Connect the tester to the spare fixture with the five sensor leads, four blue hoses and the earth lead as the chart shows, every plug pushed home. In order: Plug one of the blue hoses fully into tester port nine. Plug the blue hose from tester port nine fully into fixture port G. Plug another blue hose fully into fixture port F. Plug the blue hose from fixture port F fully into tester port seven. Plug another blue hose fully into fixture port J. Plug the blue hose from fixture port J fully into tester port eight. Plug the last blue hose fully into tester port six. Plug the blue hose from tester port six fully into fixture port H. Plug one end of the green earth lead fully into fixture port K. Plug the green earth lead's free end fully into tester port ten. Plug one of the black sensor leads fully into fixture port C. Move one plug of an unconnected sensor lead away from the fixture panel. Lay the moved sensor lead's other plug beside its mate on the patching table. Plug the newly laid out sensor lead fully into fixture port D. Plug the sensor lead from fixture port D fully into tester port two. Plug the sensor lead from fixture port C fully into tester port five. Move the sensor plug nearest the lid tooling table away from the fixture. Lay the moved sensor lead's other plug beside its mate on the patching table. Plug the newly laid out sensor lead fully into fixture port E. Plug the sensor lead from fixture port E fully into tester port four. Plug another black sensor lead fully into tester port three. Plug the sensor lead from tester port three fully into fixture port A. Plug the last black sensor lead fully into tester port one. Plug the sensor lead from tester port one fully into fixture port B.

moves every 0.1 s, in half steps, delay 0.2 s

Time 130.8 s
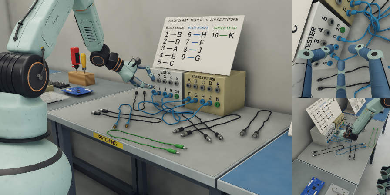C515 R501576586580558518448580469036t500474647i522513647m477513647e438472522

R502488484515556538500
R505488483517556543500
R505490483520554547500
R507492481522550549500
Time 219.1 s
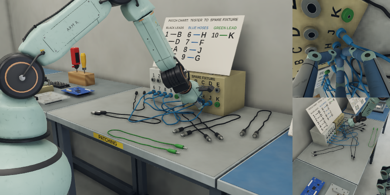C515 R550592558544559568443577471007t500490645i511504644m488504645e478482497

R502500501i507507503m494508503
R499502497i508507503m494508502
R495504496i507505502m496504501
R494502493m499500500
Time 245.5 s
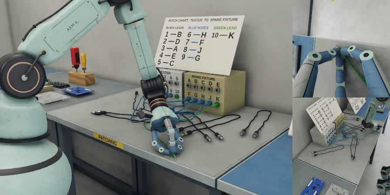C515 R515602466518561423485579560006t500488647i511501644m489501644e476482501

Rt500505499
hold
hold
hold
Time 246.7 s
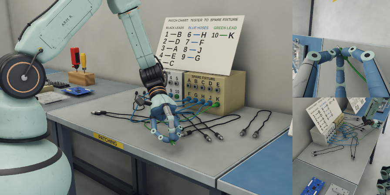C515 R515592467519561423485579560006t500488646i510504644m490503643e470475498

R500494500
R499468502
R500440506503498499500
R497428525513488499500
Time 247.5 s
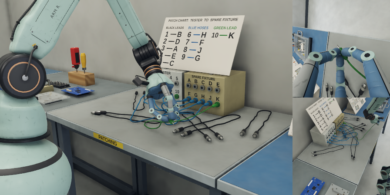C515 R514576474527570434478571567004t500490647i510504644m490502643e457462492

R497478578529454507500
R496480576528452506500
R497480574526450506500
R500482573525450503500
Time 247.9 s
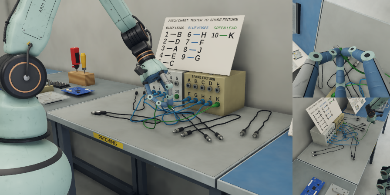C515 R514571492540584463451554568004t500490647i510504644m490502643e443453485

R498484572523450501500
R499488575520448497500
R499492575519448495500
R499504575517448494500
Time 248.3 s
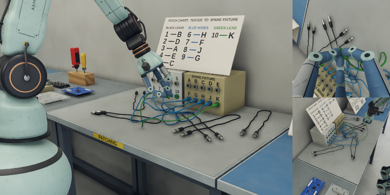C515 R514567510547588494427543553004t500490647i510503644m490503643e435449479

R501512575516446493500
R500522577516446493500
R499530579514446492500
R499534579514448491500
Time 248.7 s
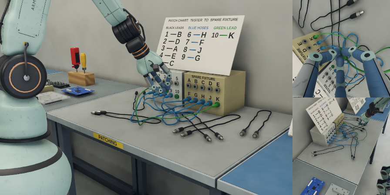C515 R514568527548585524413542525004t500490647i510503644m490503643e435449479

R500536582516450487500
R501536580517454485500
R500538582517456483500
R502538582518458481500
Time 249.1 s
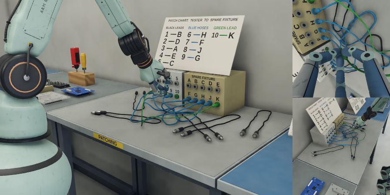C515 R513575545541577549412548496004t500490647i510503644m490503643e445454486

R503538581516464481500
R510540579516470481500
R518542576514474480500
R527540564512480485500
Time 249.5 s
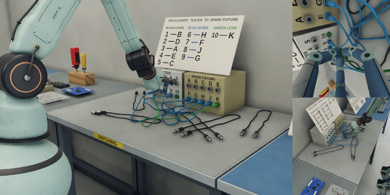C515 R514582564533565568424561479004t500490647i510503644m490503643e456463495

R532536551508488490500
R531532536504496495500
R525524525
R514514514
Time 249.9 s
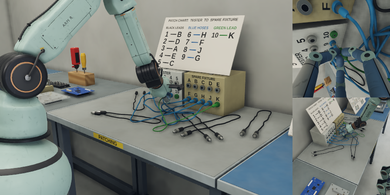C515 R519589577530557577433570474004t500490647i510503644m490503643e467476504

R505506504
R500502500503500499500
R500500500
hold
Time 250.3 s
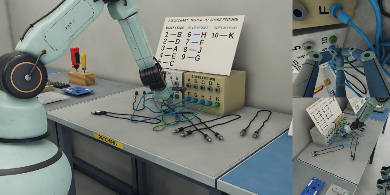C515 R522592580530556577434570474004t500490647i510503644m490503643e469480507

R502500501500500500500
R506498500
R513496501499500502500
R516496502497502501500
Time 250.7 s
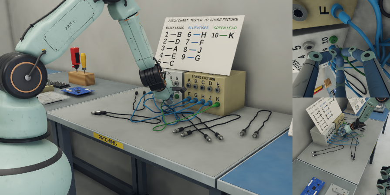C515 R522592580530556577434571475004t500490647i510503644m490503643e469480507

R514496501497502501500
R507498505
R502502507
R498504510
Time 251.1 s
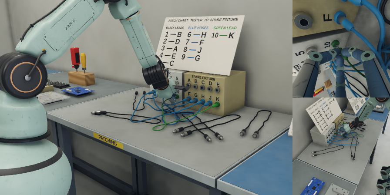C515 R525591580530557576433570475004t500490647i510503644m490503643e470480506

R500506511
R502504507
R503502503
R504500501
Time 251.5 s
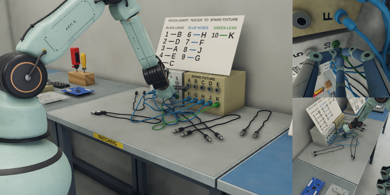C515 R525592582530557576433570474004t500490647i510503644m490503643e470481507

R504498501
R504498501
hold
hold
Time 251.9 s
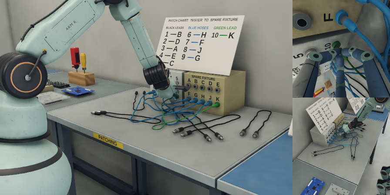C515 R525592583530557576433570474004t500490647i510503644m490503643e470481507

R506500507
R510500513
R510500513
hold
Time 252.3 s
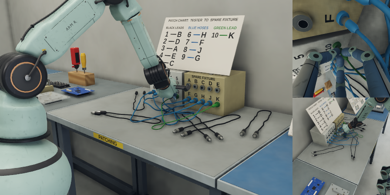C515 R526591583530557576433570474005t500490647i510504644m490503643e470481507

R503500503
hold
Ri492498496m509498496
R501500503i497499499m503499499
R500500500t500499500i501501500m499501500
R496502499500502500500t500496500i503502500m497502500
R493504495501504498500t500495500i504502500m496503500
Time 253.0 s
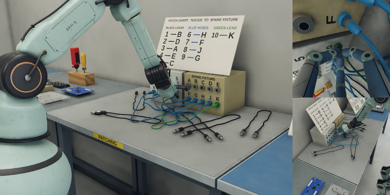C515 R527591584530557576433569474005t500490647i510505644m490503644e470482508

R488504491503506499500m497502500
R485504488503508497500
R490504492501506498500t500496500i499500501
Rt500497500i500502502m500502502
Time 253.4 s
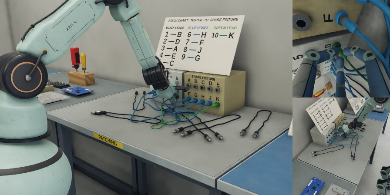C515 R525592583533556576433570477013t500485647i513506644m486505644e470481508

Ri502503503
Rm499503502
Rt500505500i490494498m511495499
Ri482489488m519490488
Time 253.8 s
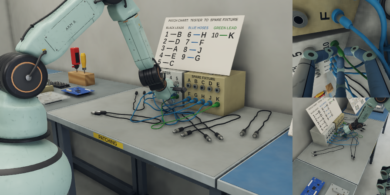C515 R524592582535556575433571479017t500482647i514508646m485507645e469481508

Rt500504500i482489488m518490488
Ri482491487m519491487
Ri481493487m520493487
Rt500503499i480495487m520495487
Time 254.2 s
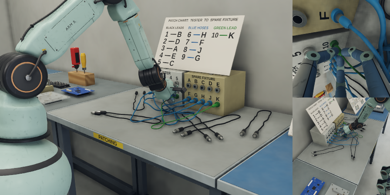C515 R524593582535556575432571479006t500485647i509503644m491503644e469481508

Rt500504499
Rt500505498
Rt500506498
hold
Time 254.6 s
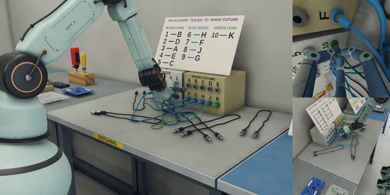C515 R524593582535556575433571479006t500486647i508503643m491503644e469481508

hold
R505500504
R510498508
R513498511
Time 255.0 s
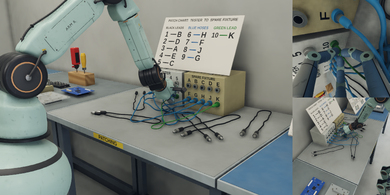C515 R524592582535556575433571479005t500487647i508503643m491503644e469481508

R516500515
R517500517
R517500517t500496501
Rt500493501
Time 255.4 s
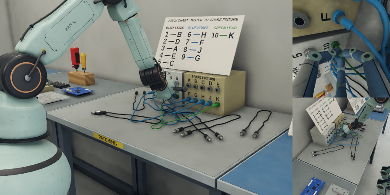C515 R525592582535556575432571479005t500489646i508506643m490506644e469482509

R510500513503502499500t500491501
Rt500495501
R513498511t500502500
R511498511t500498499i501501500m500502500
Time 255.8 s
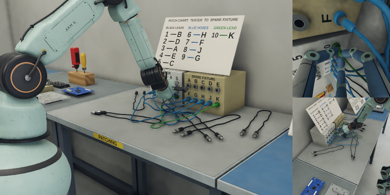C515 R526593583535556575432570479009t500483647i508506643m490505643e469482509

R508500507t500497499i514507504m489507504
R503502503i516507505m487507505
R497504497i515506504m488506504
R490500492i504501501m496501501
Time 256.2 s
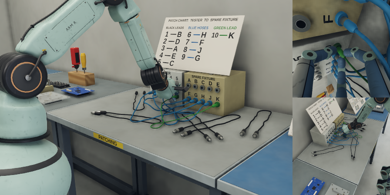C515 R526592584536555575432571480020t500480646i514509645m485509645e469482509

R490496487m502499499
R490490481i497498500
R486476464497502501500i497499500m503498499
R481464443494506504500i497499500
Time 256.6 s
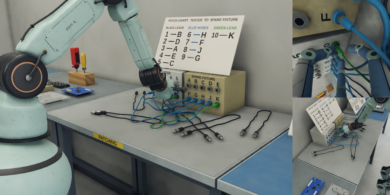C515 R525592582536555575433571480030t500479646i522512647m479512647e469481509

R484456419483522517500
R492456398471538530500i498499499
R502462396464552531500
R509472405461560528500i500500499
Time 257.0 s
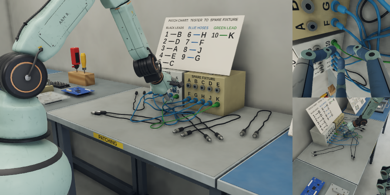C515 R522584567539565565424563482027t500479646i519511647m481511647e463471501

R513476411460566525500i501500500
R517478417462568520500
R525480424463570511500
R532488433463570507500
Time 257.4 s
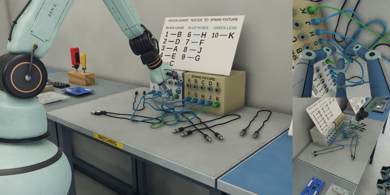C515 R524579545544586525411544506026t500479646i518510646m481510647e451460493

R544498442463572501500
R554504450465572495500
R560510457466570487500
R565516459467572481500
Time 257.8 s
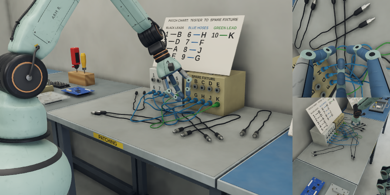C515 R532577529542588479421547539026t500479646i519510646m481510647e454463498

R569520460468570477500
R571526457472568474500
R562534456474560473500
R549542457479546477500
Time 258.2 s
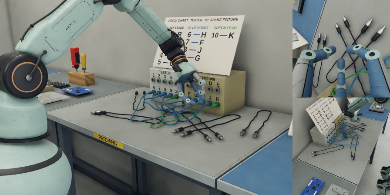C515 R546580519532574440456567559026t500479646i519510646m481510647e468481509

R530542467488526487500
R514536475
R503522486
hold
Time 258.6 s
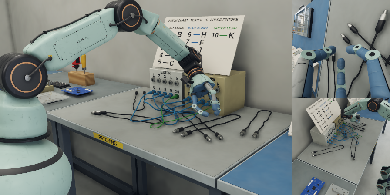C515 R555588510521562424482578560026t500479646i519510646m481510647e481502513

hold
R500500500
R501502496t500501500i499500500m501500500
R503508482498504499500t500504499i495497498m506497498
R505516465498508499500t500501500i499500500m501500500
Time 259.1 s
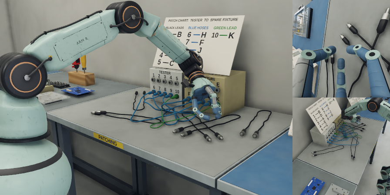C515 R555589509521562424483579559026t500479646i519510646m481510647e482504513

R507524455500508500500
R507530455500506500500
R505530465500504500500
R502532477
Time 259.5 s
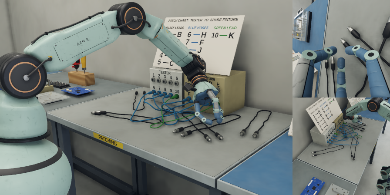C515 R556593502518561423485579560022t500480646i517509646m484509646e484505511

R501534487500502500500
R500532494
R501520498
R500510500m499502501
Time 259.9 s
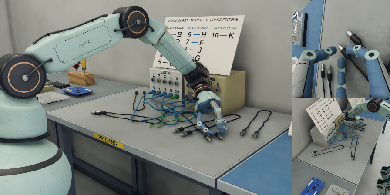C515 R556600497516561423487579560024t500480646i517510646m483510646e486509509

Ri501505501m499504501
Ri501506502m499506502
Rt500508500i489498500m511497500
Ri482494492m518493492
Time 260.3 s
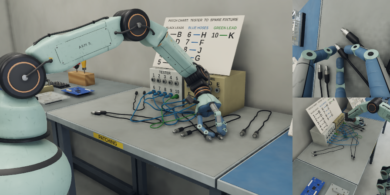C515 R556602497516561423487579560021t500480646i517506645m483506645e487510509

Ri484494492m516494492
Ri488499494m512499493
Rt500503500i488501495
Rt500505500m512500495
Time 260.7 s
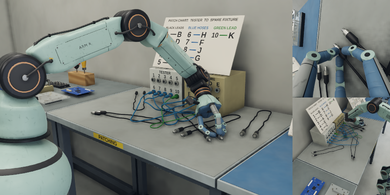C515 R556602497516561423487579560010t500486647i512502644m488502645e487510509

Rt500506499
R500502500
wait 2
R500490500
R500474500
R499456504
